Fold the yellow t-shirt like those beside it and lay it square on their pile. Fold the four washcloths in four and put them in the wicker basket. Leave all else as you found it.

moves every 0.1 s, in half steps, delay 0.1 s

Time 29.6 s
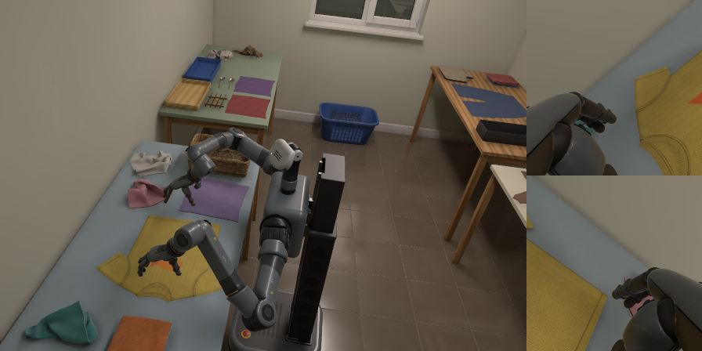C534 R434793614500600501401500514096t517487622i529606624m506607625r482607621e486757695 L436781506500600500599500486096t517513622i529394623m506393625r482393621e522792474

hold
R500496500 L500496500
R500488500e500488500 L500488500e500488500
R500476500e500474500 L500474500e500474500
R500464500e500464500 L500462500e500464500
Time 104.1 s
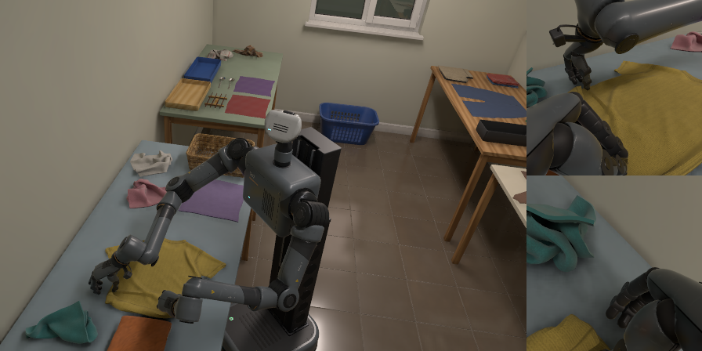C534 R385816508500600500401500488036t517520624i526573625m506573624r485574621e437765599 L452806491517585550595500468000t516461624i524450625m506449626r487452620e542792495

R511494488
R511498488
R510504490
R507508493
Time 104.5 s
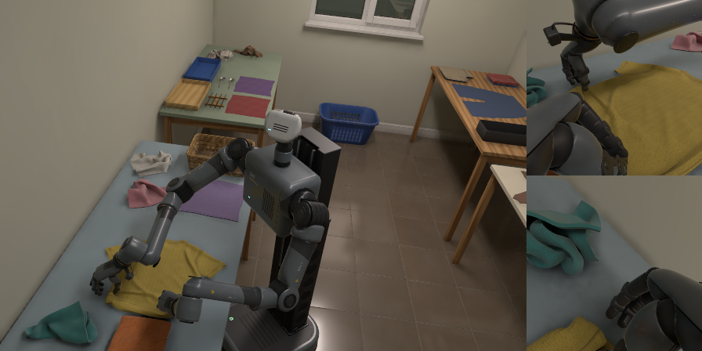C534 R388815506500600500401500488036t517520624i526573625m506573624r485574621e438765597 L452806491517585550595500468000t516461624i524450625m506449626r487452620e542792495

R505508494
R506506497
hold
R500500500
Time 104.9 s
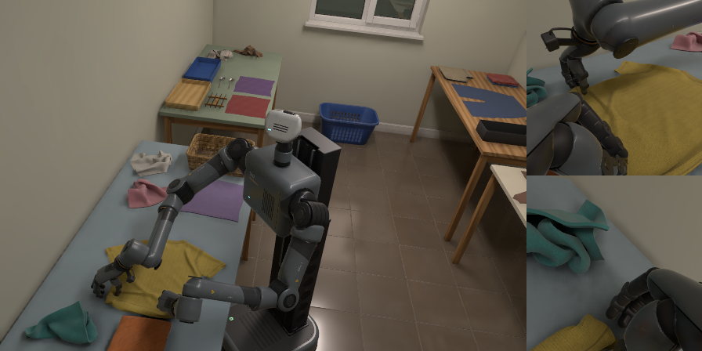C534 R389817505500600500401500488036t517520624i526573625m506573624r485574621e438766597 L452806491517585550595500468000t516461624i524450625m506449626r487452620e542792495

hold
Rt500504500i500497500m500498500r500497500
Rt500506500i500495500m500496500r500495500
Rt500506500m500496500
Rt500505500i500495500m500496500r500495500
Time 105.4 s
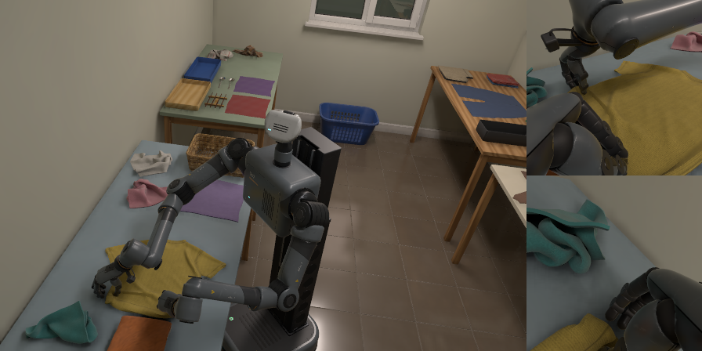C534 R389817505500600500401500488027t517525624i526569625m506570624r485570621e438766597 L452806491517585550595500468000t516461624i524450625m506449626r487452620e542792495

Rt500504500i500495500m500496500r500495500
Rt500504500i500495500m500496500r500495500
Rt500504500i500495500m500496500r500495500
Rt500505500i500495500m500496500r500495500
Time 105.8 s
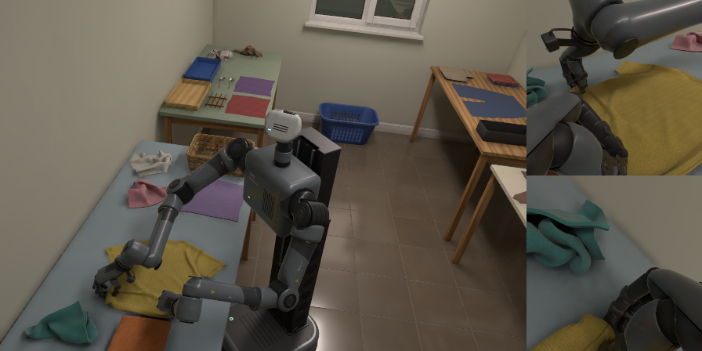C534 R389817505500600500401500488017t517530624i525563625m506565624r486564621e438766597 L452806491517585550595500468000t516461624i524450625m506449626r487452620e542792495

Rt500505500i499495500m500496500r500495500
Rt500505500i499495500m500495500r500495500
Rt500505500i499494500m500495500r500495500
Rt500505500i499494500m500495500r500495500
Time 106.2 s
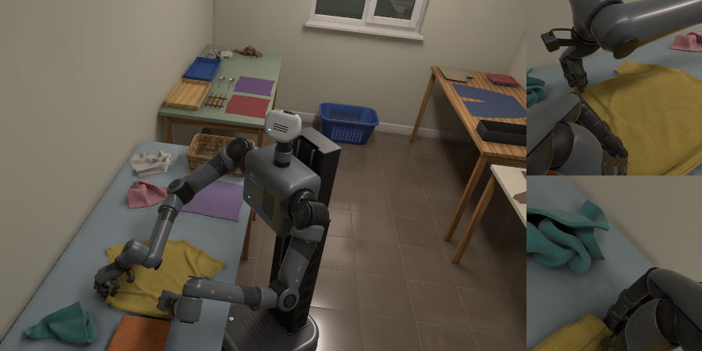C534 R389817505500600500401500488005t517536624i524557625m506559624r487557621e438766597 L452806491517585550595500468000t516461624i524450625m506449626r487452620e542792495

Rt500505500i499494500m500495500r500495500
Rt500505500i499493499m500495500r500495500
Rt500506499m500495500r500495500
Rt500508499m500495500r500495500
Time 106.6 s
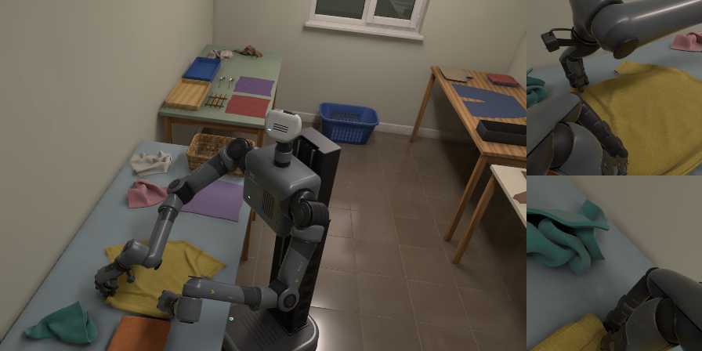C534 R389817505500600500401500488000t516539625i524553626m506553625r487551621e438766597 L452806491517585550595500468000t516461624i524450625m506449626r487452620e542792495

Rt501504499i500496499m500495500
Rt501509497i499493498m500499499
Rt503521492i499486494m500496497
Rt505532486i498480491m500493496
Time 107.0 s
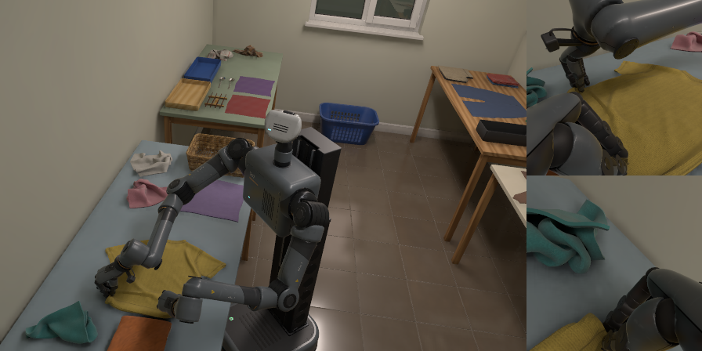C534 R389817505500600500401500488000t516540624i524552625m506550624r487548621e438766597 L452806491517585550595500468000t516461624i524450625m506449626r487452620e542792495

Rt506533484i498479490m500492496
Rt506532485
hold
Rt506530485
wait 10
R499492499 L501498499501500499500
R496484496503498500500 L503496497503500500500
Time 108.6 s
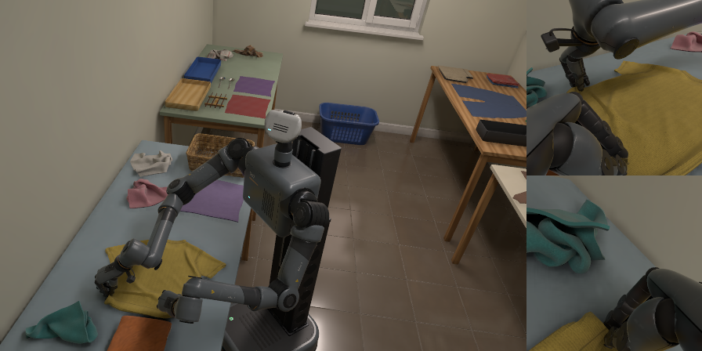C534 R389817505500600500401500488000t515543623i524552625m506550624r487548621e438766597 L452805491517585550595500468000t516461624i524450625m506449626r487452620e542791495

R494476492503496500500 L503494494506500500500
R494474492500494500500 L504494493507500498500
R491470492500492500500e490480499 L504492493506500497500
R490468490500488500500 L504492493506500497500
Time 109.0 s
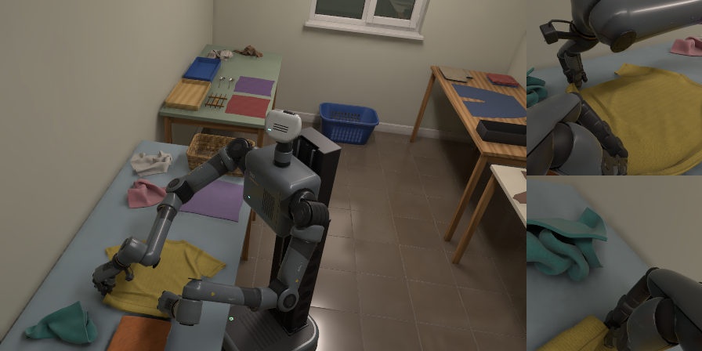C534 R388812503500600501401500485000t515544623i524552625m506550624r487548621e437763595 L453804490518583554595500468000t516461624i524450625m506449626r487452620e542791495

R490466488500484500500 L504490490507500498500
R491468486499482499500 L504492490508500497500
R491470486499482499500 L503494491508500497500
R490474488500484500500 L503494491507500498500
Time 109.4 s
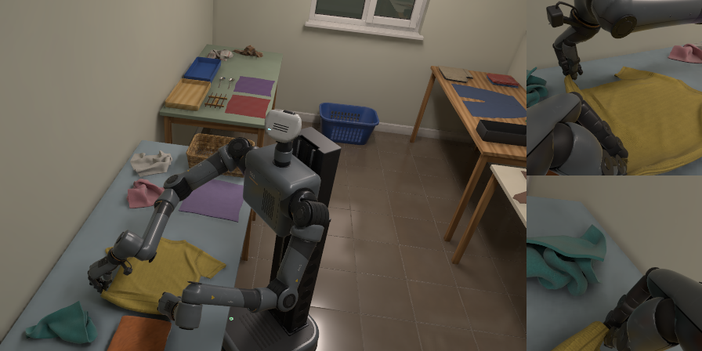C534 R385805500500600500404500473000t515544623i524552625m506550624r487548621e435759595 L453802488519579558595500468000t516461624i524450625m506449626r487452620e540790494

R491478489500486500500 L503494491504500498500
R494482492500490500500 L503496494504500498500e504494487
R496490496500494500500
R499496499 L500498500
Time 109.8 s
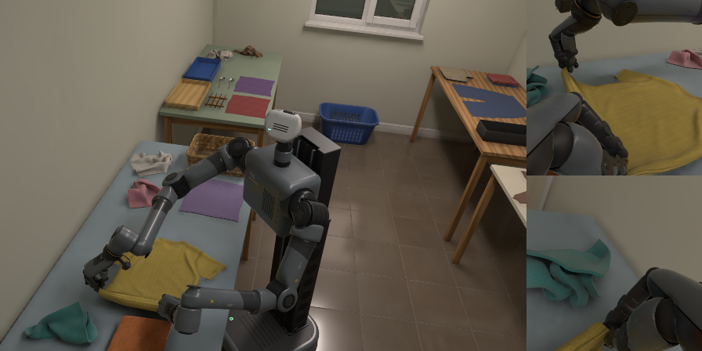C534 R384800498500600501407500464000t515544623i524552625m506550624r487548621e435757595 L454801487520577561595500468000t515461624i524450625m506449626r487452620e541789492

L500498500
hold
hold
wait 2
L500500500
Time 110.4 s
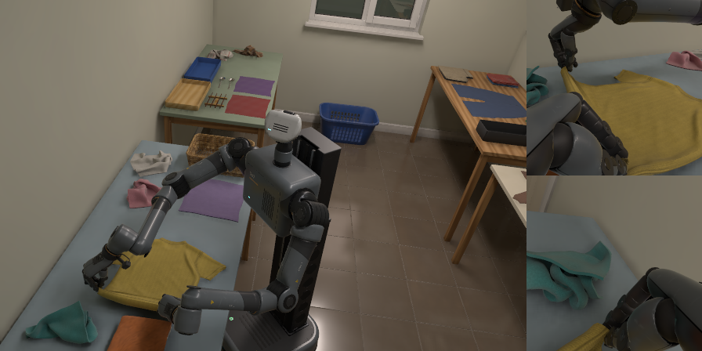C534 R384800498500600501407500463000t515544623i524552625m506550624r487548621e435757595 L454801487520577561595500468000t515461624i524450625m506449626r487452620e541789492

R501502499500498500500 L500500500501500499500
R500504497500494500500 L500502497504500498500
R500506494500490500500 L500504494507500498500
R498506493500486500500 L501506493508500497500
R498508493499484501500 L501506493510500495500
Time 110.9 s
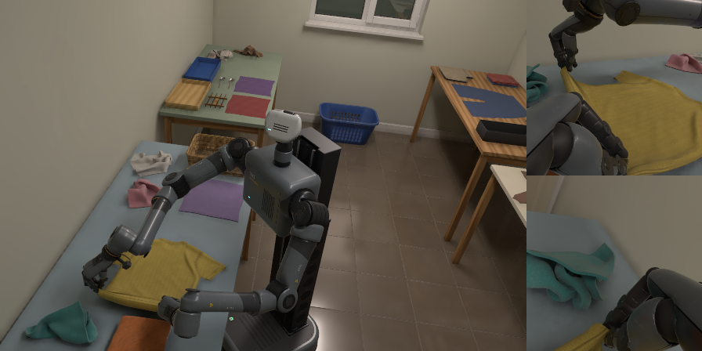C534 R384801497500600501410500457000t515544623i524552625m506550624r487548621e435757595 L454802486521574564595500469000t515461624i524450625m506449626r487452620e540788491

R498508493497482500500 L500508492510500495500
R500508492499482499500 L498506493511500497500
R497508492500484500500 L498506493511500497500e498490490
R500508492500486500500 L501506493508500497500
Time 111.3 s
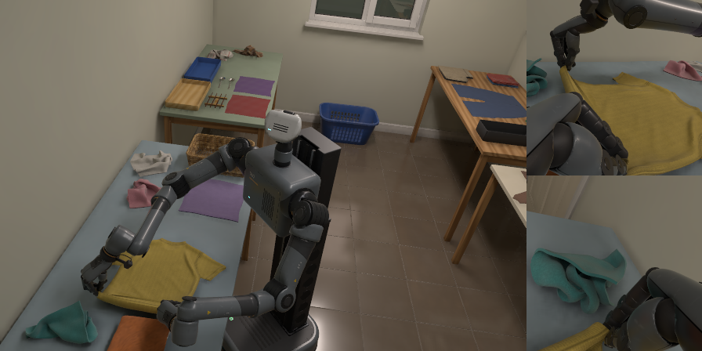C534 R383803495500600500416500446000t514544623i524551625m506551625r487548621e434757595 L454803484523567570595500469000t515461624i524450625m506449626r487452620e538786490

R500506494500488500500 L501506493507500496500e502490486
R501504496499490499500 L500502497506500497500e504492487
hold
hold
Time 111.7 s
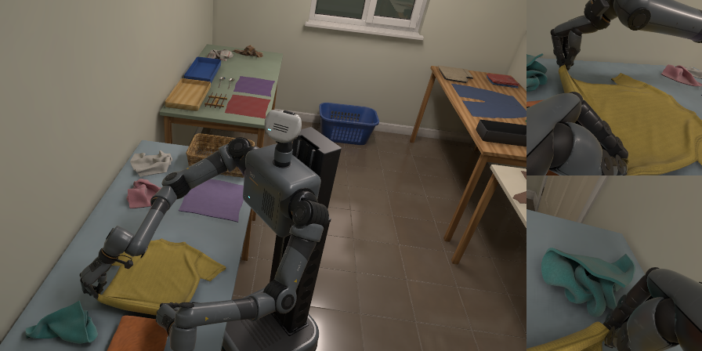C534 R383805494500600500420500440000t514544623i524551625m506551625r487548621e434757595 L454804484524564573595499469000t515461624i524450625m506449626r487452620e539785488

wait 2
R499498499t506525488i499483492m500494496r500502500 L501500499t505472487i499515493m500509495r500498501
R496498499t504506496i500498498m500507500r499507500 L503500497t503489495i500500499m500496498r499488502
R496496499t502485501i501514501m500515501r498518501 L506498497t501511499i502483500m500487499r498479501
R496496499t502479501i502521500m500519502r498520500 L507496496t501519500i502479500m500484499r498475501
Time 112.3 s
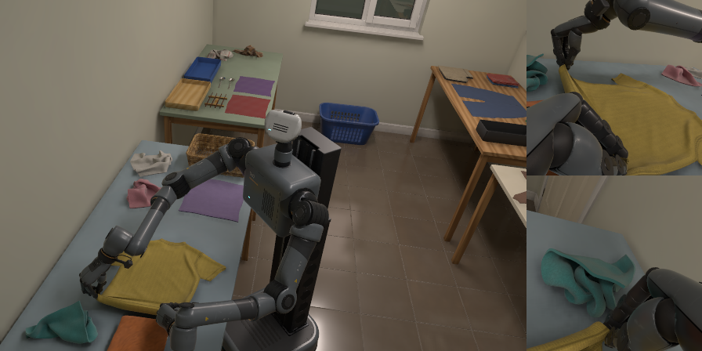C534 R383804494500600500420500440000t514544622i524553625m506555624r487552621e434757595 L454804483524564573595500469000t516461623i524447625m506445625r487445622e539785488

R493494499t503475501i502520499m500512500r499514500 L507494496t501522500i502480499m500487499r499485499
R493492499t501486500i501511499m500509499r499509499 L507492496t500512500i501490499m500489499
R494492500t500495500m500504499r500505500 L507492498t500503500i500497500m500494500
R496492502 L507490498
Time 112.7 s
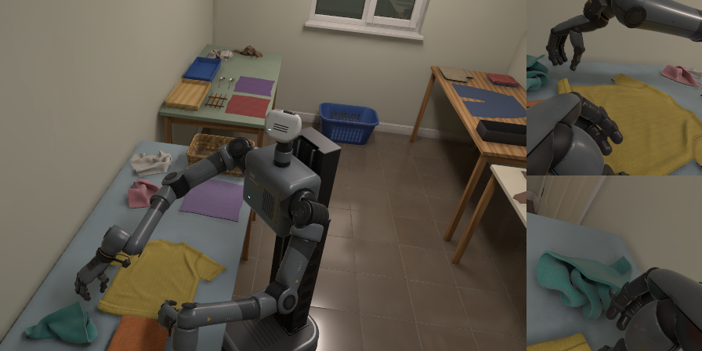C534 R381803494500600500420500440036t517520624i526574624m506572625r485571621e434756594 L456802482524564573595499469037t517481623i526426624m506428624r485426621e540785487

R496490502 L506490497
R497490500i500499500 L504490498e510494490
R500492500 Le512492487
L501496499
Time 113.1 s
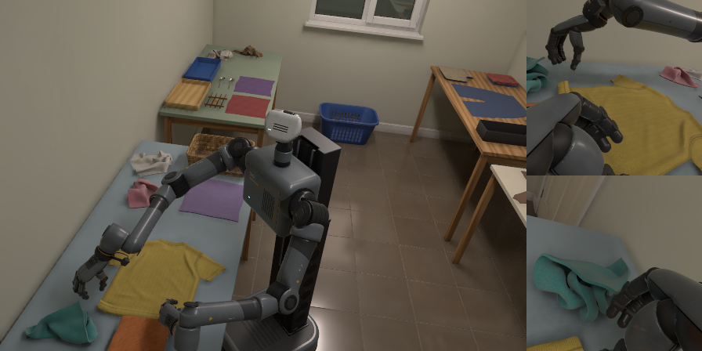C534 R381801494500600500420500440037t517520624i526573624m506573625r485573621e434755594 L457800482524564572595500469037t517480624i526426625m506427624r485426621e542784485

R500498500
L500498500
hold
hold
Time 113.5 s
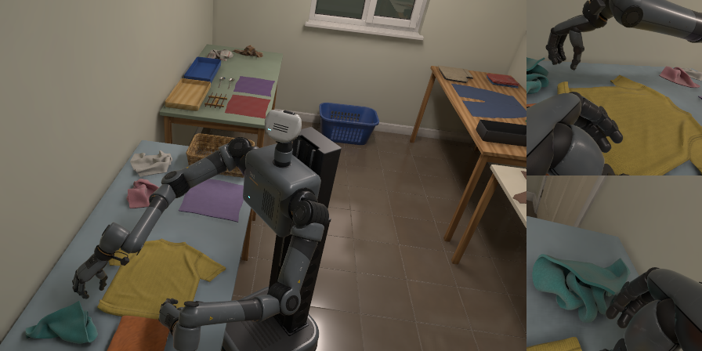C534 R381801494500600500420500440036t517520624i526573624m506573625r485573621e434755594 L457800482524564573595499469037t517480624i526427625m506427624r485426621e542784485

R510496510 L503496500496496499500
R519492521501498501500e488504533 L504494501490490499500
R526492530501496501500e486506544 L507490504487486499500e532508498
R532490533500496500500e487508548 L507488504486486498500
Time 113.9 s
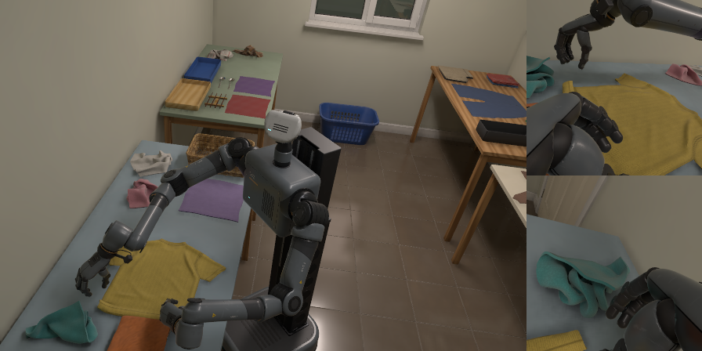C534 R384800498499600500421500439036t517520624i526573624m506573625r485573621e432756600 L457799482520568570597497475037t517480624i526427625m506427624r485426621e546785485

R536490537500496500500 L509488503483484498500
R536488540500494500500 L507486504482482499500
R541488544501494499500 L507486504480480498500
R545486548501494499500 L510486504477478495500
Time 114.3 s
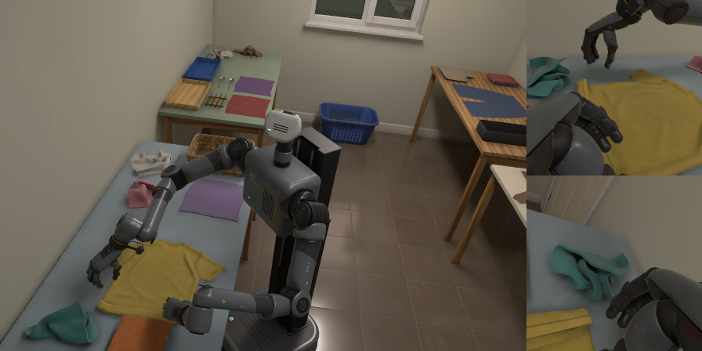C534 R392797506499600500423499436036t517520624i526573624m506573625r485573621e430758612 L459797482513577562599493488037t517480624i526427625m506427624r485426621e553787485

R548486551501494499500 L511484505476478496500
R550484552501494499500 L510484507476478496500
R551484554501494499500 L510484504476476496500
R551484554501494499500e502496562 L510484504476476496500
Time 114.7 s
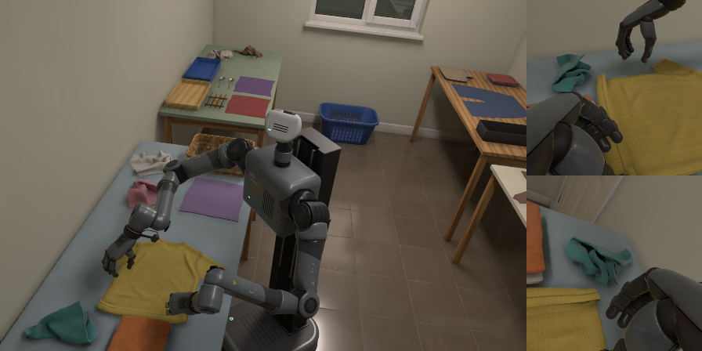C534 R403794517499600500426499433036t517520624i526573624m506573625r485573621e430760625 L461794483505587549599490508037t517480624i526427625m506427624r485426621e560788486

R552486555501494499500e503492561 L509484505474476495500
R552486555501494499500 L509484505474476495500
R550486555501492499500 L509484505476476496500
R550484552501492499500 L509484505476476496500
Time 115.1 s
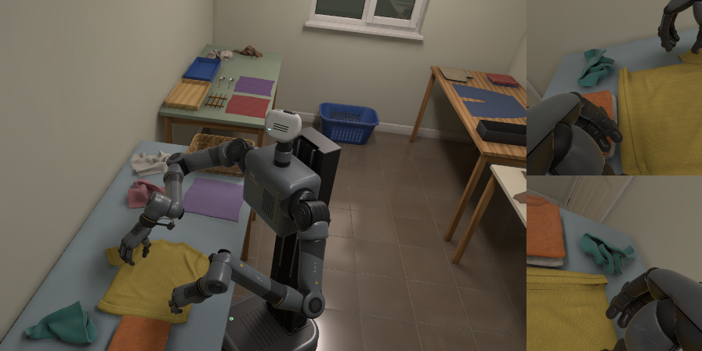C534 R414791529499600499429499429036t517520624i526573624m506573625r485573621e431759638 L462790483500595532596490527037t517480624i526427625m506427624r485426621e564787485

R548486551501494499500 L509484505476476496500
R545486548501494499500 L509486505477478498500
R542488546 L507488504479480496500
R541488541501496501500 L506488505479482496500
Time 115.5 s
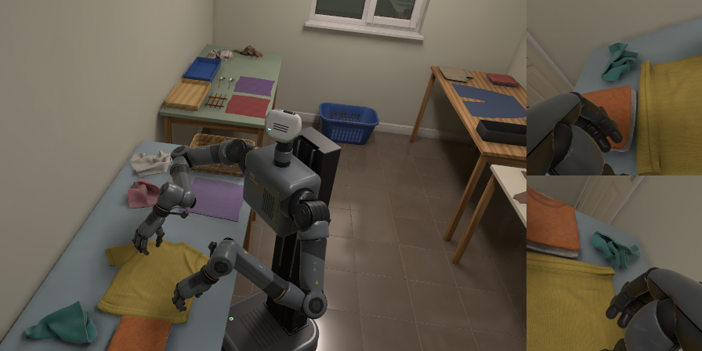C534 R424788540500600500432499427036t517520624i526573624m506573625r485573621e434757648 L464787484498599515589494545037t517480624i526427625m506427624r485426621e564786484

R536490537501494501500e510480539 L504488504482484496500
R532490536501494499500 L504490504484486496500
R529492527501496499500e513502527 L506494503486486498500
R525494521501496499500e535578500 L504494501490490499500
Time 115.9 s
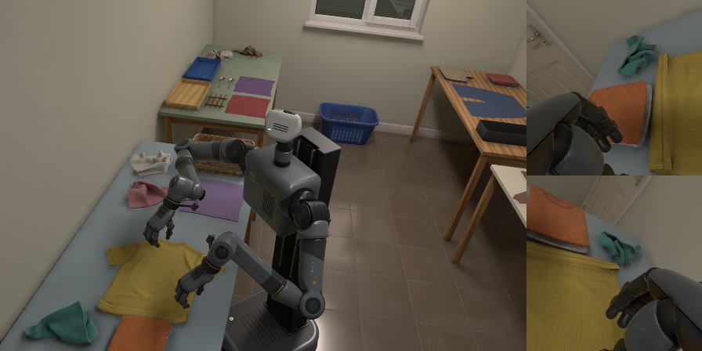C534 R431785547499600500435499424036t517520624i526573624m506573625r485573621e437755656 L465785484499600503583499555037t517480624i526427625m506427624r485426621e562784482

R513496512e538588489 L501496501494494500500
R502500507e521544492
hold
R500502500500502500500
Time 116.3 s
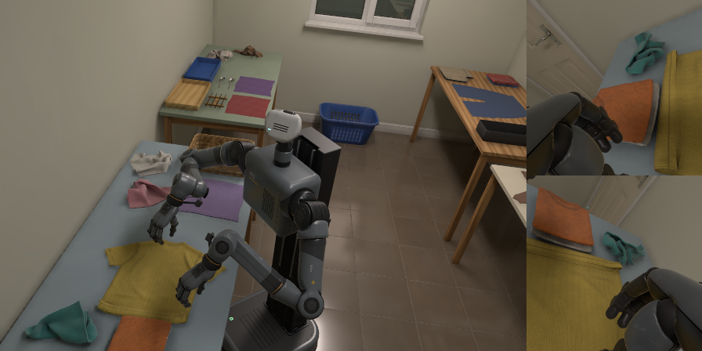C534 R432785549500600500436500423036t517520624i526573624m506573625r485573621e442766655 L465785484499600500582501557037t517480624i526427625m506427624r485426621e562784482

hold
hold
hold
B500500497
B500500492
